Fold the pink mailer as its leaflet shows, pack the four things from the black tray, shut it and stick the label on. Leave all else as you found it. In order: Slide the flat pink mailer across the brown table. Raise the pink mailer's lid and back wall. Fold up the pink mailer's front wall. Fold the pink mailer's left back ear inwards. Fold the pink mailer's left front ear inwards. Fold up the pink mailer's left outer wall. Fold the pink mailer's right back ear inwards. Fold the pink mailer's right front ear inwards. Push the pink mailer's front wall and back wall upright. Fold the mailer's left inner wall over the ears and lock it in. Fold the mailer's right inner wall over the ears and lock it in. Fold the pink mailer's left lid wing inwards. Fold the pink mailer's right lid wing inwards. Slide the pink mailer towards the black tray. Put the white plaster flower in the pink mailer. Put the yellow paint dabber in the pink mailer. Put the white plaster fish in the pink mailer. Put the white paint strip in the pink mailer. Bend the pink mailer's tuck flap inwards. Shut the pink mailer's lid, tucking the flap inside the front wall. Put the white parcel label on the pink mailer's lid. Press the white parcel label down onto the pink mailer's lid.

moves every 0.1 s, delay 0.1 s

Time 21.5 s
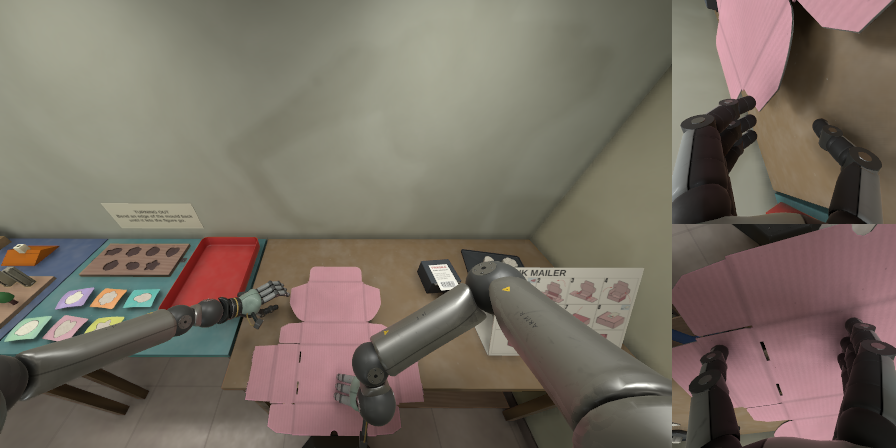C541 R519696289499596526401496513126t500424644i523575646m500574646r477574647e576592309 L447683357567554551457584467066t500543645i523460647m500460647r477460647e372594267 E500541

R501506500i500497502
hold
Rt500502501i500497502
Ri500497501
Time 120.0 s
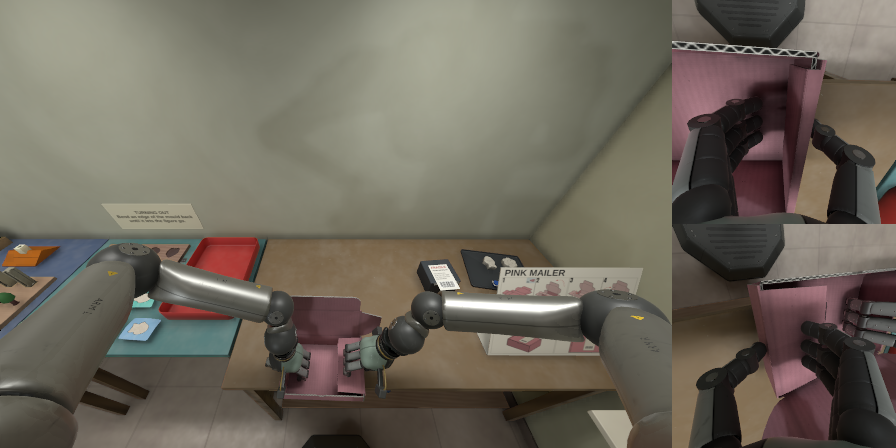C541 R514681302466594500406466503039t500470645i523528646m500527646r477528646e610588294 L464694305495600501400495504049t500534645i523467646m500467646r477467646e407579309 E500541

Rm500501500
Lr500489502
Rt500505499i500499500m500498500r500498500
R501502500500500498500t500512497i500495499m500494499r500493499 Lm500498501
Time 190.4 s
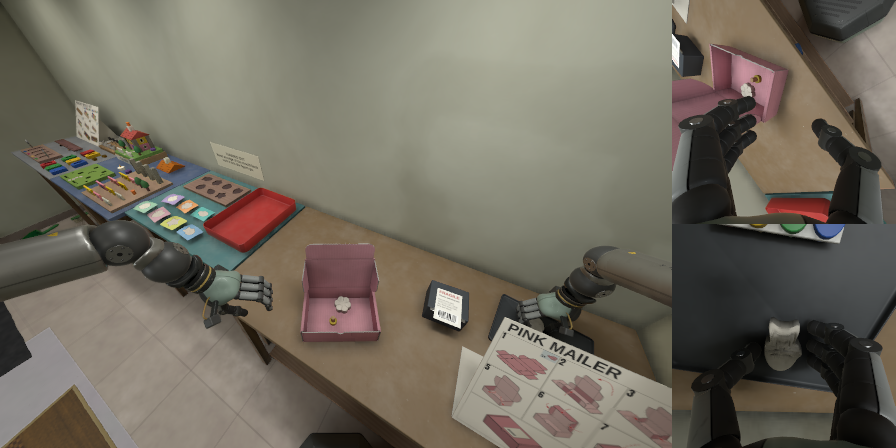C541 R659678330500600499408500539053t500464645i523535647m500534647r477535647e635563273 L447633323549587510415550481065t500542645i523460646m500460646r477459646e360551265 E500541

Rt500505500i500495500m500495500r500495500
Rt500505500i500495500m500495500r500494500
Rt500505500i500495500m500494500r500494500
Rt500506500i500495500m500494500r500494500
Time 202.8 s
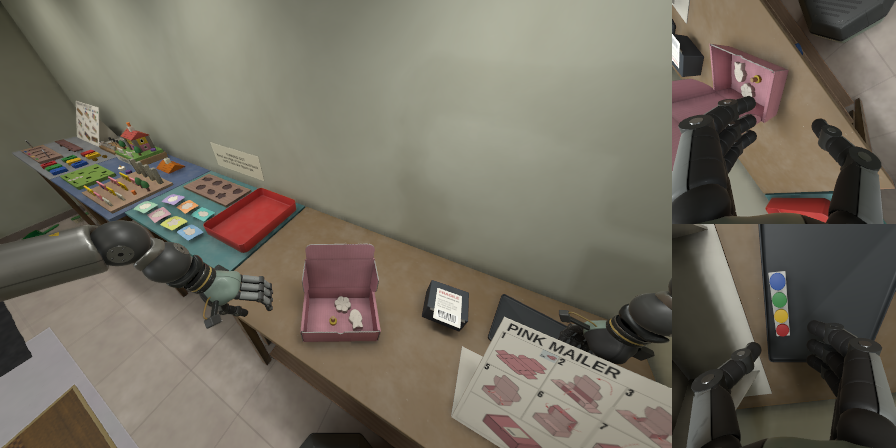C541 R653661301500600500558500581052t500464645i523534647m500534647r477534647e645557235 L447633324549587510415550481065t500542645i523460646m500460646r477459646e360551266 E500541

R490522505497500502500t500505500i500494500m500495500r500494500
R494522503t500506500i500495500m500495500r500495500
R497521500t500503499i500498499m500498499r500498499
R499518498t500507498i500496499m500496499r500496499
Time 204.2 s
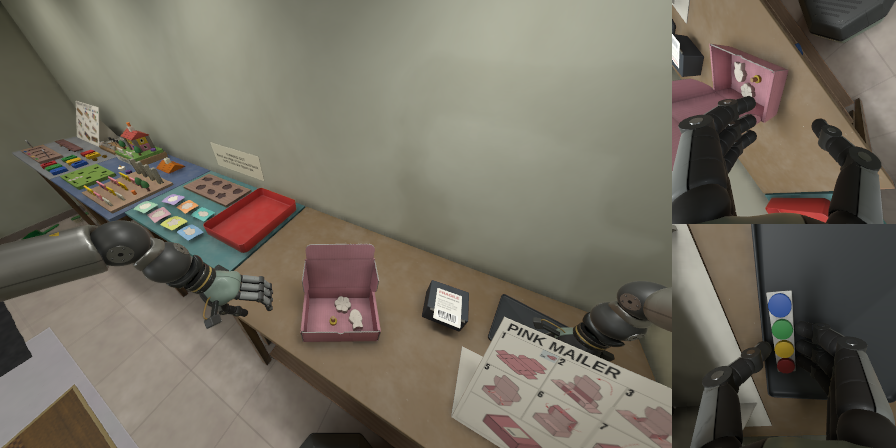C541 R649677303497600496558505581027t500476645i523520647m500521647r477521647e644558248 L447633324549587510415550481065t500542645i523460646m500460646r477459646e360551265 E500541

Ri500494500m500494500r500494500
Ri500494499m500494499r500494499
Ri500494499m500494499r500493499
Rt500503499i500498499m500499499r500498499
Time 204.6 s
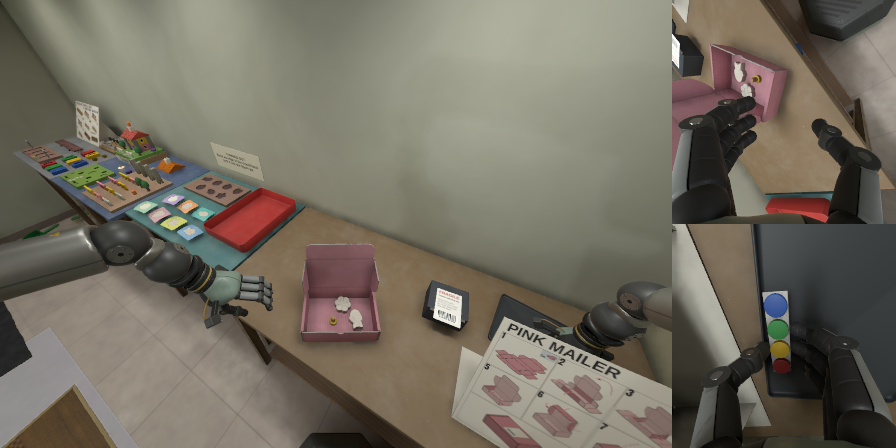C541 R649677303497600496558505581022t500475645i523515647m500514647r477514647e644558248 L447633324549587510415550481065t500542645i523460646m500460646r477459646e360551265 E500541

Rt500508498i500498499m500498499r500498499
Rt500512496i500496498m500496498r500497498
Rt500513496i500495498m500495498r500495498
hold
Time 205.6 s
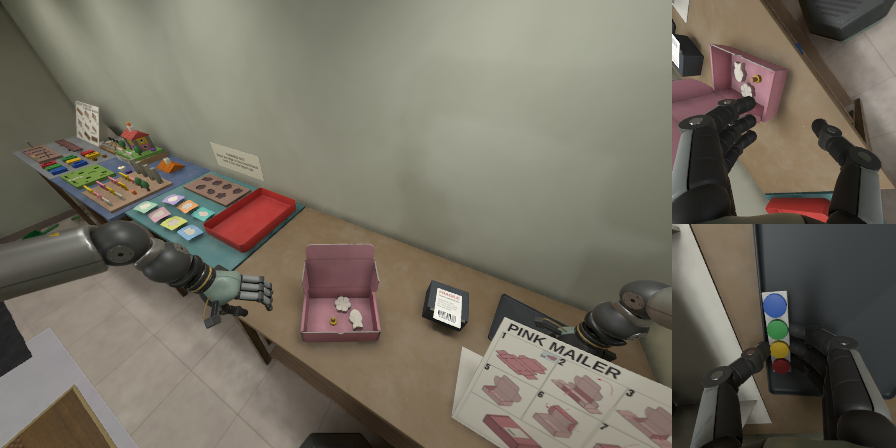C541 R649675303497600496558505581019t500476645i523514646m500513646r477513647e644558247 L447633324549587510415550481065t500542645i523460646m500460646r477459646e360551265 E500541

R496467502500498500500
R488468509501493500500
R479472519502488499500
R468478530502481499500
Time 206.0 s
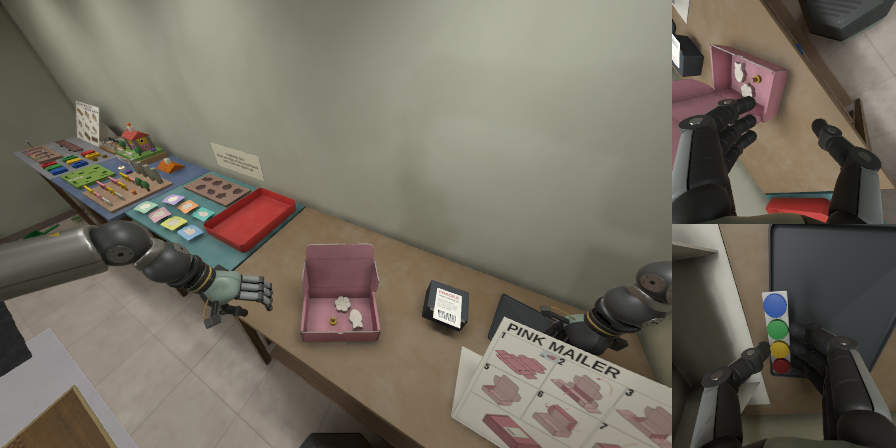C541 R646662307498600497552504585019t500476645i523514646m500513646r477513647e645556243 L447633324549587510415550481065t500542645i523460646m500460646r477459646e360551266 E500541

R460482537502476499500
R457484540502474499500
R457485539501474499500
R454487536501474500500e486491545 Le500500500
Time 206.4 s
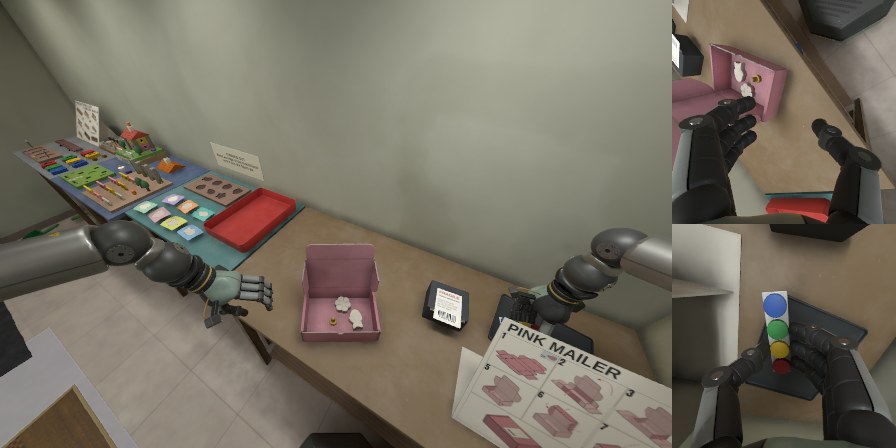C541 R629654323500600500518500598019t500476645i523514646m500513646r477513647e643554254 L447633324549587510415550481065t500542645i523460646m500460646r477459646e360551265 E500541

R452489532500475500500
R448491527500474500500
R445494521500474500500
R443495519501474500500e478494537
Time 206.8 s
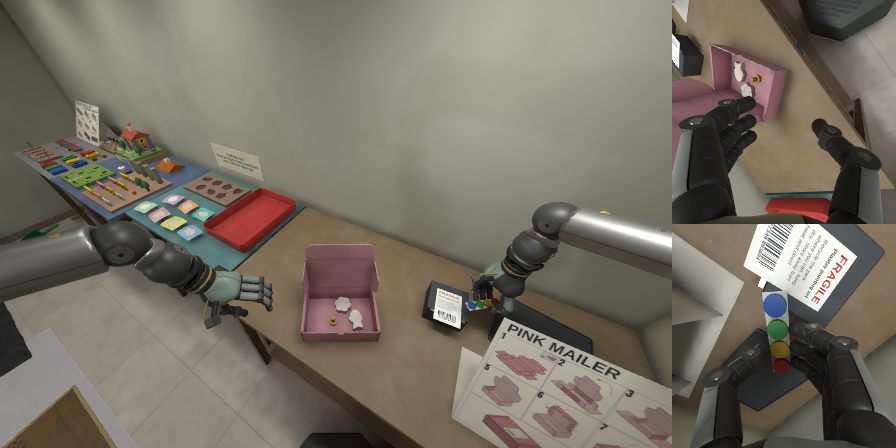C541 R604650337500600500474500596019t500476645i523514646m500513646r477513647e634551276 L447634323549587510415550481065t500542645i523460646m500460646r477459646e360551265 E500541

R442495517501474500500e474494538
R443497508500474500500e476496533
R444499497500474501500e476496528
R446502485500475501500e480498522
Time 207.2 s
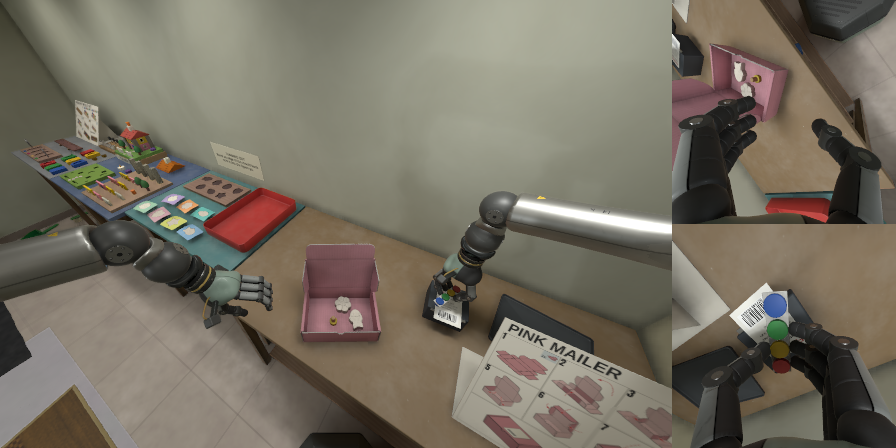C541 R581649341500600500442500581019t500476645i523514646m500513646r477513647e626549287 L447633323549587510415550481065t500542645i523460646m500460646r477459646e360551265 E500541

R447503477500475500500
R445503473500474500500
R446504473500474500500
R446504476500476501500
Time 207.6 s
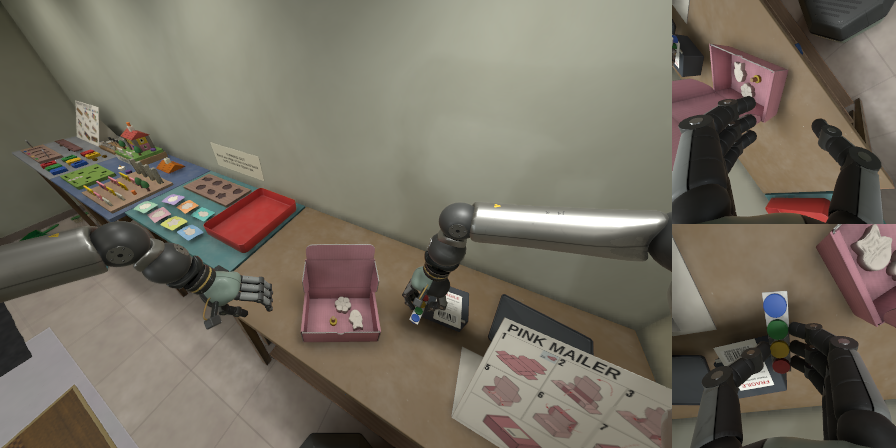C541 R557651332500600500415500553019t500476645i523514646m500513646r477513647e617549297 L447634323549587510415550481065t500542645i523460646m500460646r477459646e360551265 E500541

R445504479500478502500e465503525
R444503486500484504500e462501524
R443501494501491506500
R443500501501497507500
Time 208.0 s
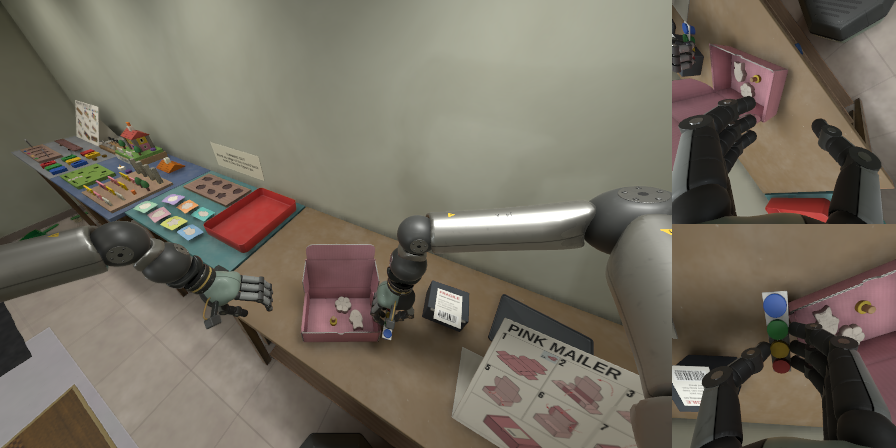C541 R529653324495600500403495525019t500476645i523514646m500513646r477513647e599551310 L447634323549587510415550481065t500542645i523460646m500460646r477459646e360551265 E500541

R442501504500499508500
R441501506500500509500
R442501507500500509500e464510513
R449502512500500507500e465506510
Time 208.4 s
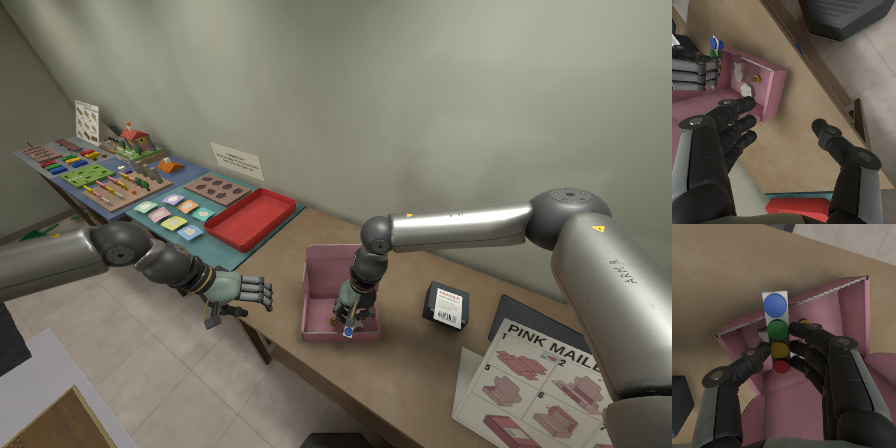C541 R506653326485599500404485525019t500476645i523514646m500513646r477513647e587555314 L447634323549587510415550481065t500542645i523460646m500460646r477459646e360551265 E500541

R458505520500500506500
R473511528500500505500
R488519532
R497527524
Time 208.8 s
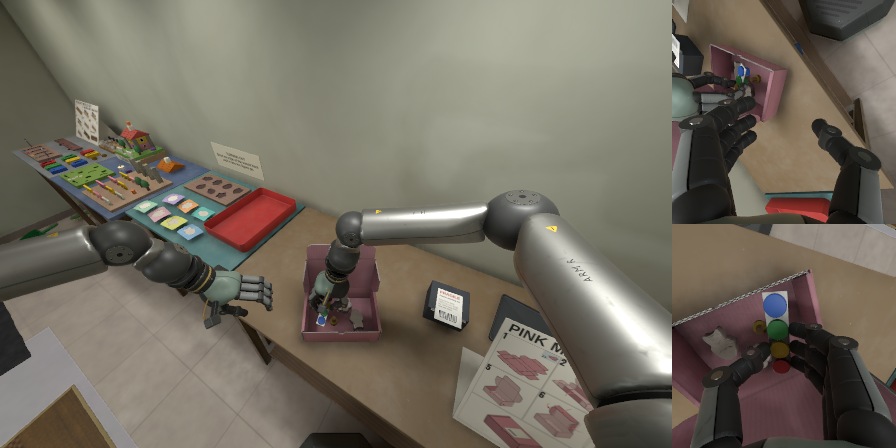C541 R490658338478597499406479525019t500476645i523514646m500513646r477513647e572560318 L447633323549587510415550481065t500542645i523460646m500460646r477459646e361551265 E500541

R501531511
R501531502
R501528499
R501520499
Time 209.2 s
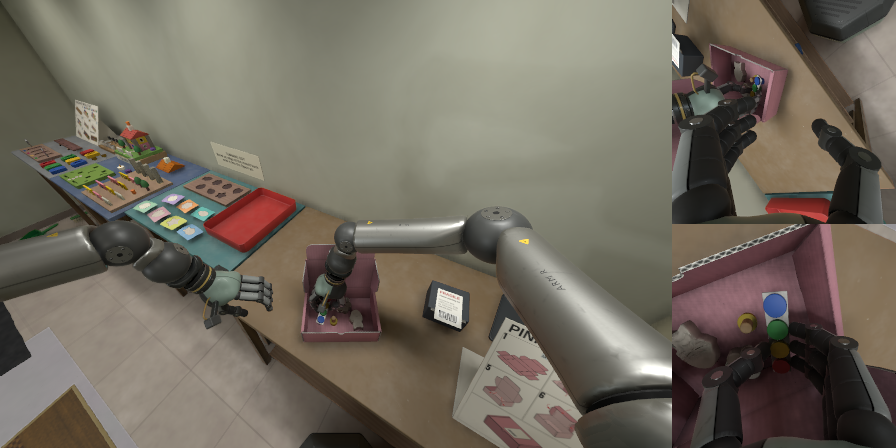C541 R489671341477597499406478525019t500476645i523514646m500513646r477513647e569566318 L447633323549587510415550481065t500542645i523460646m500460646r477459646e360551265 E500541

R501513499e494506500
R502507499
hold
R501499499
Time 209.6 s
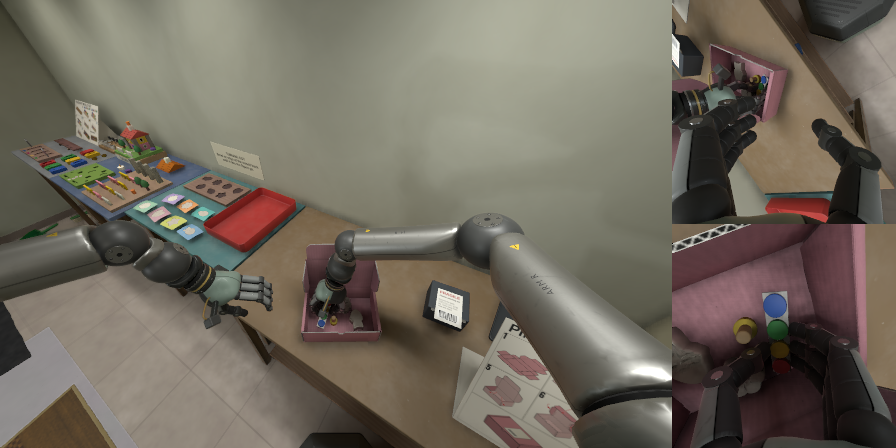C541 R489676342477597499406478525019t500476645i523514646m500513646r477513647e567569317 L447633323549587510415550481065t500542645i523460646m500460646r477459646e360551265 E500541

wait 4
R502499499
hold
hold
hold
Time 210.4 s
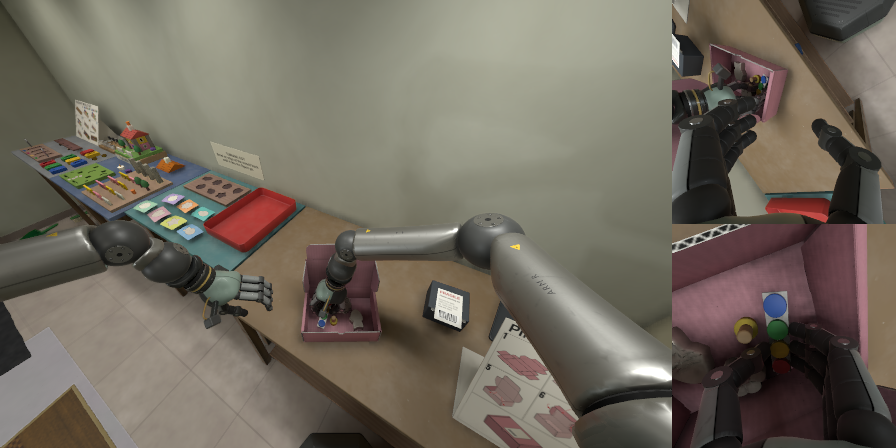C541 R490676341477597499406478525019t500476645i523514646m500513646r477513647e568570317 L447633323549587510415550481065t500542645i523460646m500460646r477459646e360551265 E500541

Rt500506498i500498499m500498499r500497499
Rt500499500i500499500m500499500r500499500
Ri500501500m500501500r500501500
hold
Rt500499500i500501500m500501500r500502500
Ri500501500m500502500
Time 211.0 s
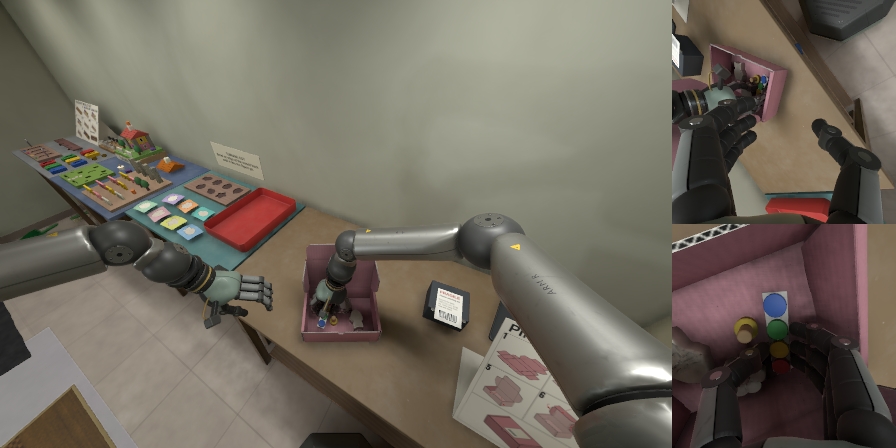C541 R490676341477597499406478525022t500474645i523515647m500515647r477514647e568569317 L447633323549587510415550481065t500542645i523460646m500460646r477459646e360551265 E500541

Rt500497500i500503500m500503500r500503500
Ri500503500m500503500r500503500
Rt500499500i500506500m500506500r500506500
Ri500506500m500506500r500506500
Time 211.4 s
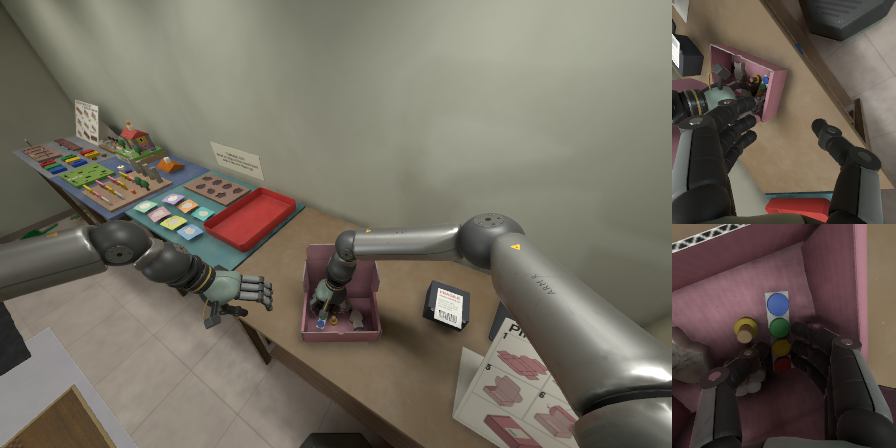C541 R490676341477597499406478525027t500472645i523517647m500517647r477517647e568569317 L447633323549587510415550481065t500542645i523460646m500460646r477459646e360551265 E500541

Rt500502500
Rm500502500
Rt500503500
hold
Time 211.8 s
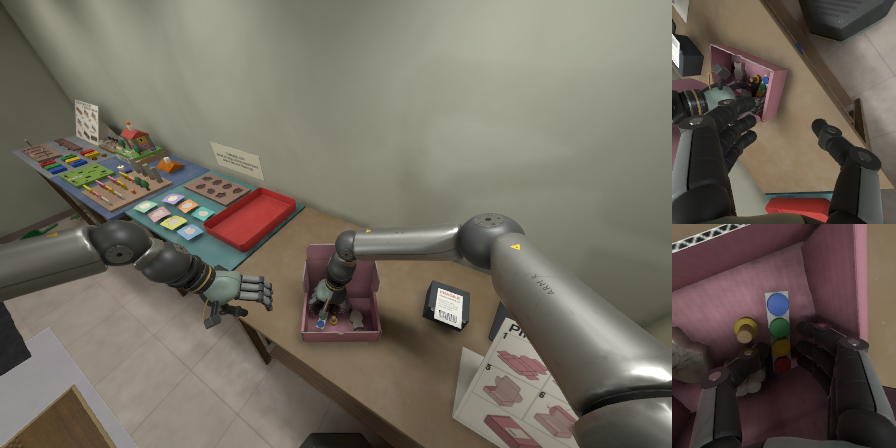C541 R490676341477597499406478525030t500475645i523523647m500523647r477523647e568569317 L447633323549587510415550481065t500542645i523460646m500460646r477459646e360551265 E500541

hold
R502491498m500501500r500501500 Lt500496500i500504500m500504500r500504500
R502480498 Lt500493500i500507500m500507500r500507500
R501468498 Lt500490500i500510500m500510500r500510500
R502461495501500499500 Lt500488500i500511500m500511500r500511500
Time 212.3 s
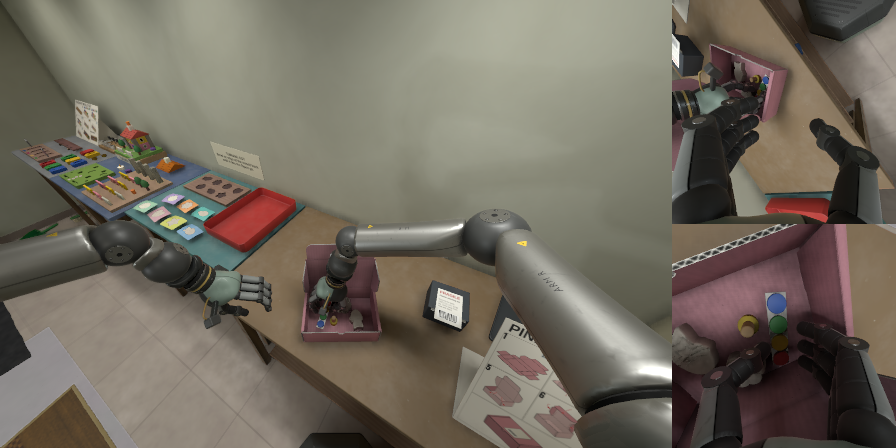C541 R490670341477597499406478525030t500475645i523523647m500523647r477524647e569567317 L447633323549587510415550481057t500538645i523464646m500464646r477464647e360551265 E500541

R502463486t500499500 Lt500488500i500511500m500511500r500511500
R504469476e511481500 Lt500493499i500503500m500503500r500503500
R511478470500498498500 Lt500499500r500501500
R520487469500495495500 L502497501499498500500t500498500i500501500m500502500r500502500
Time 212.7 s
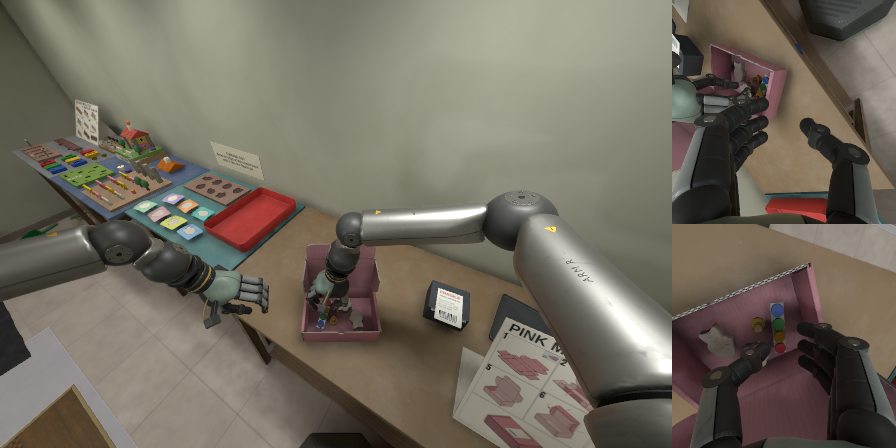C541 R491655334478598501405479524031t500475645i523523647m500524647r477524647e574558318 L447633323549587510415550481036t500528645i523474646m500474646r477473647e360551265 E500541

R531494477500491492500 L506489511492491498500t500494499i500503500r500503500
R542498487501487490500 L510480521485483496500t500484495i500508498m500509498r500508498
R548500493501486491500 L512475527482479495500t500499500i500501500m500501500r500502500
R551501496501488495500e531490491 L513475527481478494500t500497500i500501500m500502500r500502500e513489524
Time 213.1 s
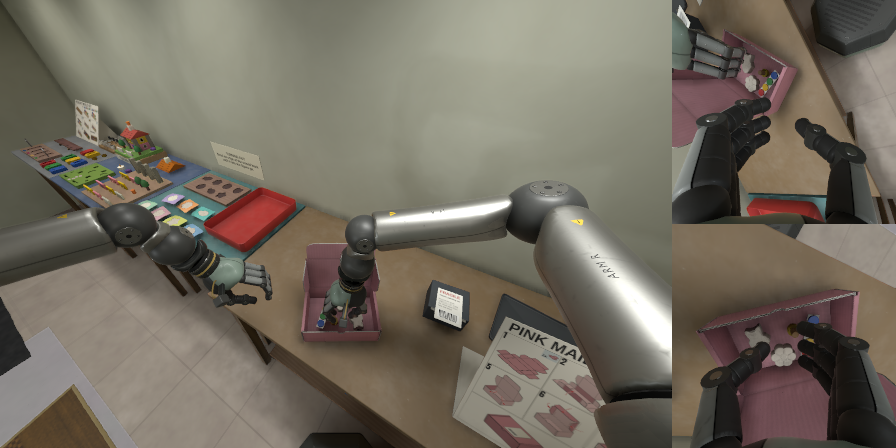C541 R507653326490600500401490508031t500475645i523523647m500524647r477524647e580553317 L450627330551586506423549459024t500519643i523478645m500478646r477478646e363549270 E500541

R551501497501493505500e557496479 L513476525481479495500t500506502i500498501m500498501r500498501
R550502500501497515500e577506464 L512475525481479495500i500499501
R545508507500499521500e574515456 L513475525481478495500
R538511514500499521500 L514475526482478494500
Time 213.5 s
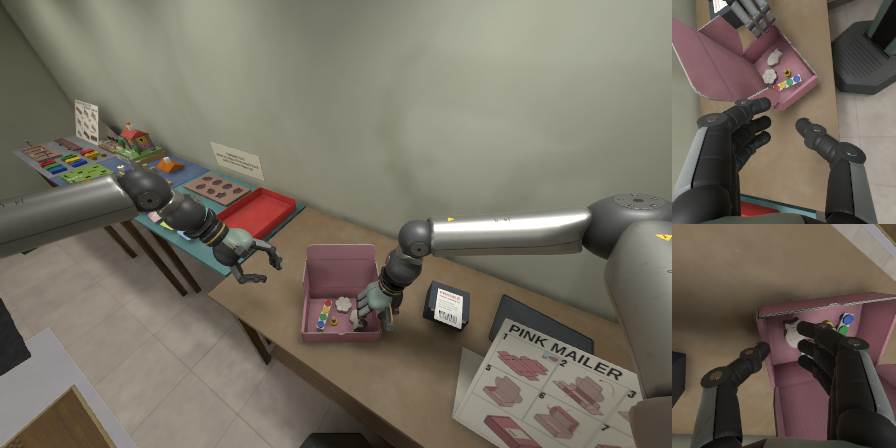C541 R528655326478598500402478499031t500474645i523523647m500524647r477524647e603552307 L455617341558581499446538425029t500523644i523476646m500477646r477477647e369546279 E500541

R521507511500499513500 L515477525482478494500
R506501505500500505500 L517479525481478495500
L524482523481479495500
R499499499 L533485520483479494500
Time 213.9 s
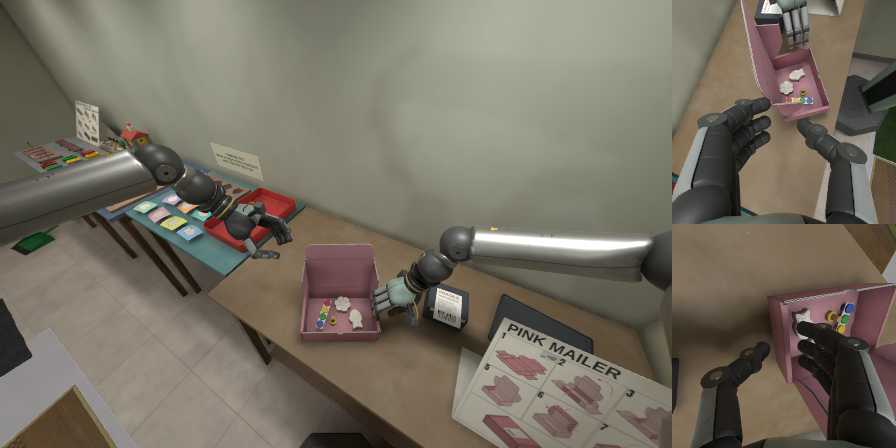C541 R534657330462593499407462499031t500474645i523523647m500524647r477524647e619557295 L462607353565576497477516404030t500525645i523476647m500477646r477477647e374545288 E500541

L542489515486482495500
L546493510490487497500
L549499505494493499500e527504523
L547503501e526504522
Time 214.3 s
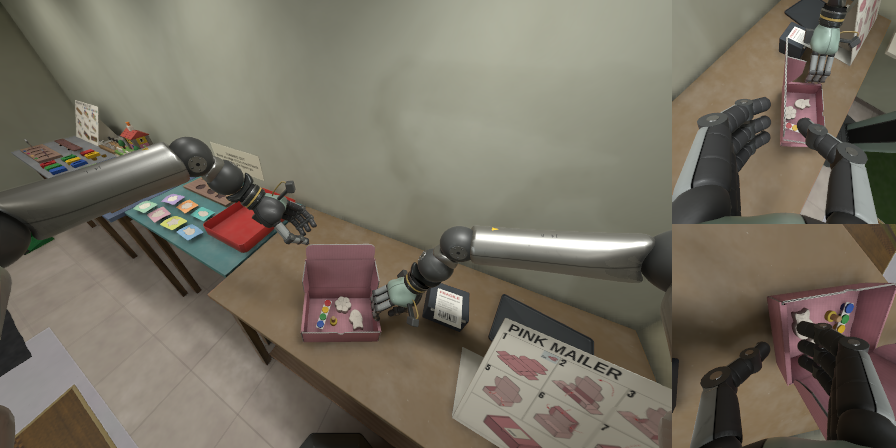C541 R535657330463593499407463499031t500474645i523523647m500524647r477524647e619557294 L481603359570571498501497400030t500525645i523476647m500477646r477477647e383548297 E500541

L528503499e516504513
L508501499e506502504
hold
hold
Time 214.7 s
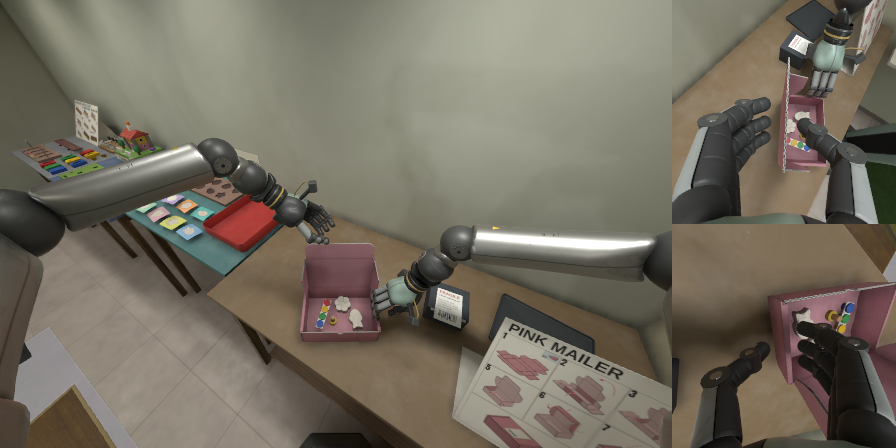C541 R534656330463593499407463499031t500474645i523523647m500524647r477524647e619556294 L491603359570571498501496400030t500525645i523476647m500477646r477477647e390548302 E500541

hold
hold
hold
R500500499
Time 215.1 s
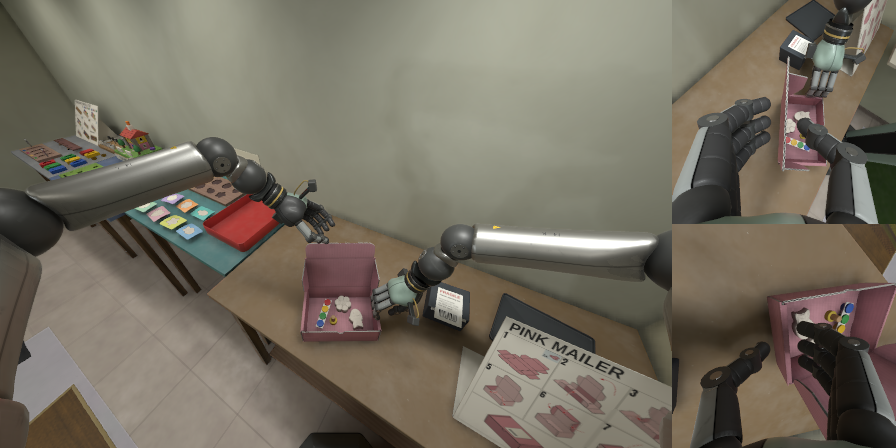C541 R534656330463593499407463499031t500474645i523523647m500524647r477524647e619556294 L491603360570571498501496400030t500525645i523476647m500477646r477477647e390548302 E500541

R499500499
hold
L500499498
hold
R498501499 L500503498t500497500i500503500m500503500r500503500
R495505498 L499509498t500496500i500505500m500504500r500505500
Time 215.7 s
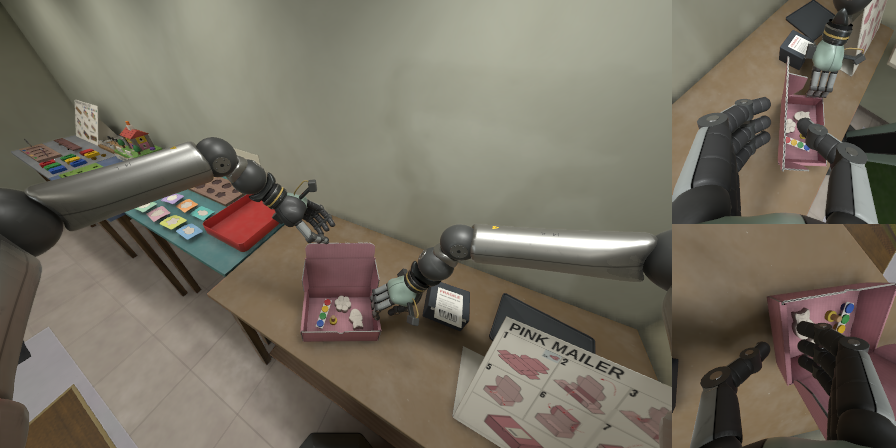C541 R534656330463593499407463499031t500474645i523523647m500524647r477524647e619556294 L491603359570571498501496400030t500525645i523476647m500477646r477477647e390548302 E500541

R493508498 L499514498i500505500m500505500r500505500
R493510498 L499515498t500496500i500505500m500505500r500505500
R494511498 L499515498t500496500i500504500
R496511498 L499514497t500495498i500503499m500502499r500503499
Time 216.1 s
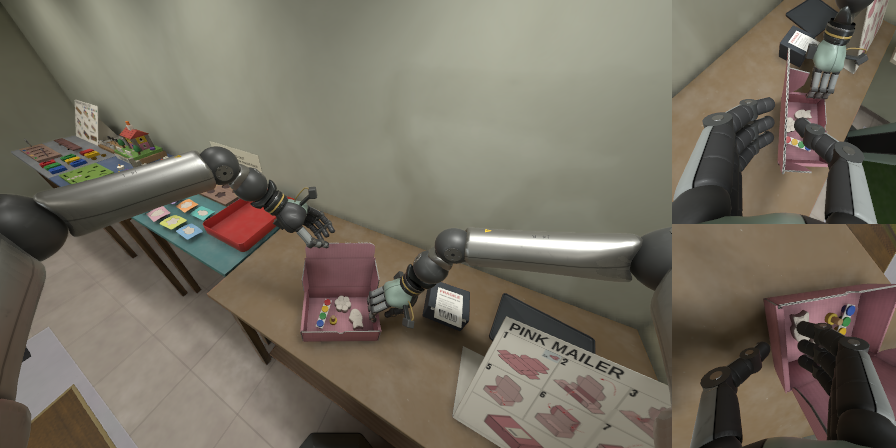C541 R532660330463593499407463499031t500474645i523523647m500524647r477524647e617558296 L491609359570571498501496400021t500521644i523481647m500482646r477482647e390551302 E500541

R497511499 L500514497t500500501i500501500m500501500r500501500
R498512498 L500514497t500499500i500501500r500501500
R499511499 L500512498500500499500t500491497i500505499m500505499r500505499
R499511500 Lt500500501i500501500m500500501r500500501
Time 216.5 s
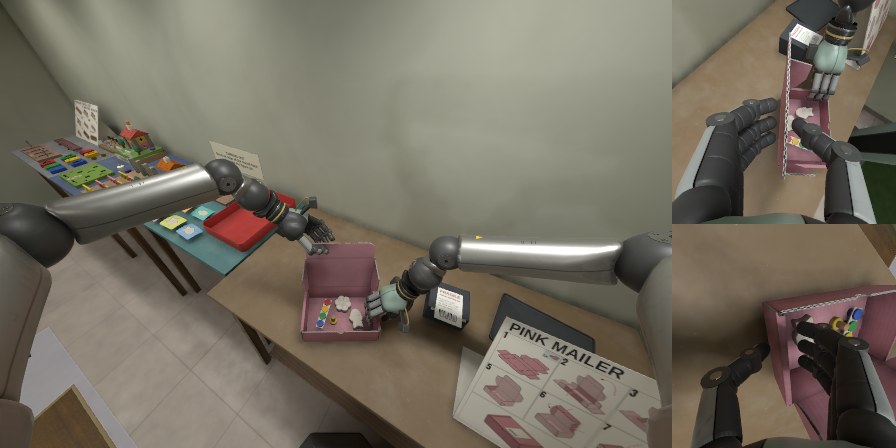C541 R530665329463593499407463499031t500474645i523523647m500524647r477524647e615562297 L491615358570571498501496400017t500518644i523484646m500484646r477484646e390554302 E500541

R499509499 Lt500497500i500502500m500502500r500502500
Lt500503502i500498501m500498501r500498501
L500499498m500499500
hold
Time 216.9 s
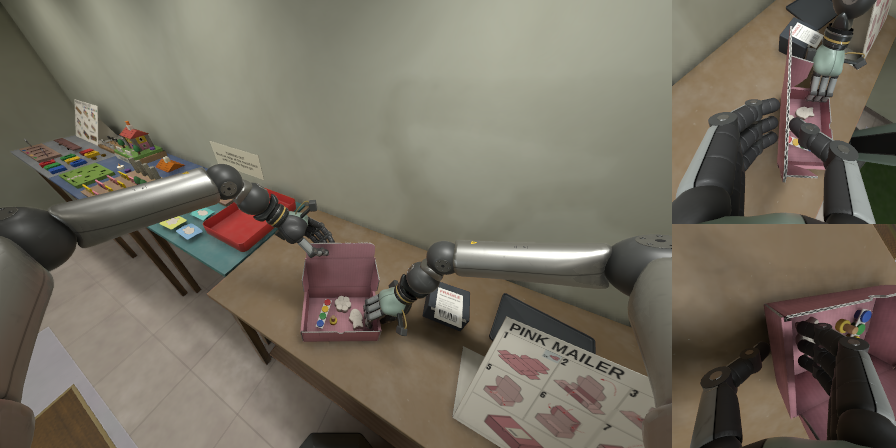C541 R530669329463593499407463499031t500474645i523523647m500524647r477524647e614564298 L491617358571570498501496400014t500516645i523485647m500485647r477485647e389555302 E500541

Lr500499500
Lt500501500
hold
R499499499
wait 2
R500499499
hold
Rt500502500i500498500m500498500r500497500 Lt500498500i500502500m500502500r500502500
Rt500505500i500495500m500495500r500494500 Lt500495500i500505500m500505500r500506500
Ri500495500m500495500 Lt500495500i500505500
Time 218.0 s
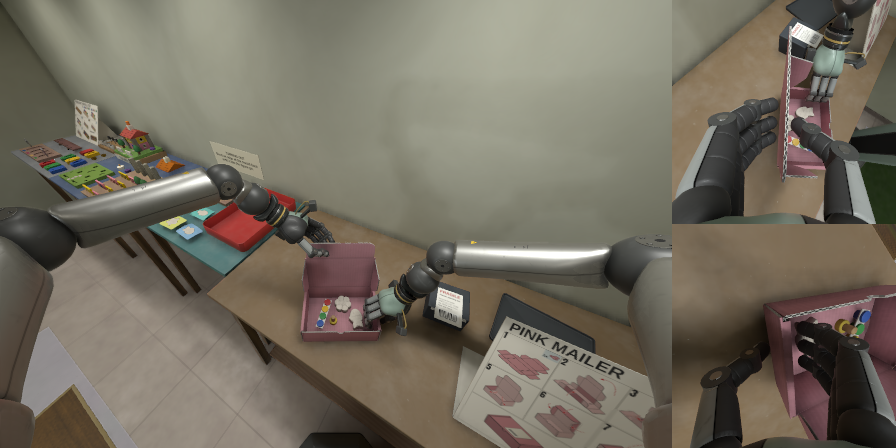C541 R530669329463593499407463499031t500475645i523523647m500523647r477523647e614564298 L491617358571570498501496400015t500517645i523485647m500485647r477485647e389555302 E500541

Rt500505500i500495500m500495500r500494500 Lt500495500i500505500m500505500r500506500
Rt500505500i500494500m500495500r500494500 Lt500495500i500506500m500505500r500506500
Rt500505500i500494500m500495500r500494500 Lt500495500i500506500m500505500r500506500
Rt500505500i500494500m500494500r500494500 Lt500495500i500505500m500505500
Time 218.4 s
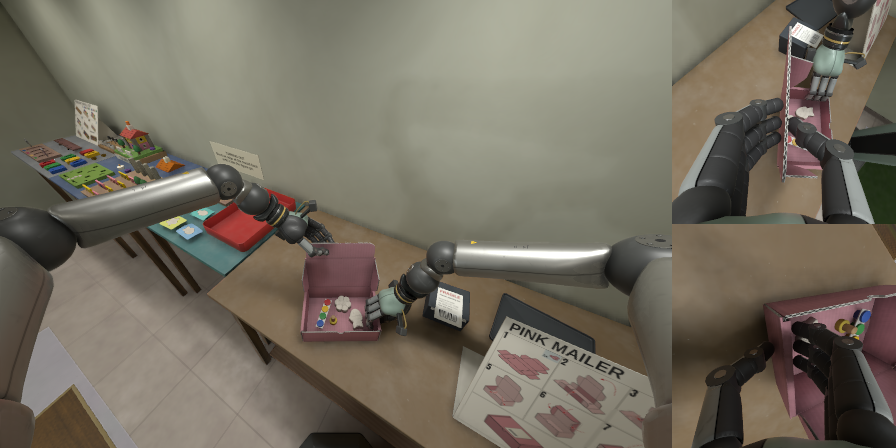C541 R530669329463593499407463499019t500480645i523517647m500517647r477516647e614564298 L491617358571570498501496400004t500512645i523491647m500490647r477492647e389555302 E500541

Rt500501500i500494500m500494500r500494500 Lt500495497i500503498m500502499r500503498
Rt500499500i500494500m500494500r500494500 Lt500485492i500507496m500506497r500508496
Ri500494500m500494500r500494500 Lt500477486i500511494m500511494r500513493
Ri500494500m500494500r500498500 Lt500476486i500512494m500512494r500514493
